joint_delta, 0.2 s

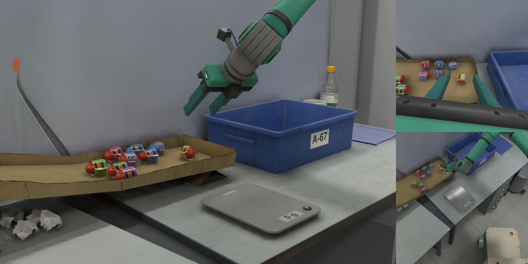R joints -34 104 -121 109 -138 76 -52, 350 646 939, 61 48 -63, 56 -82 -8, 64. Camera -809 585 1181, 97 6 -25, 6 -100 -1

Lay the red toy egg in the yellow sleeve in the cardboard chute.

R500504503503504503499500
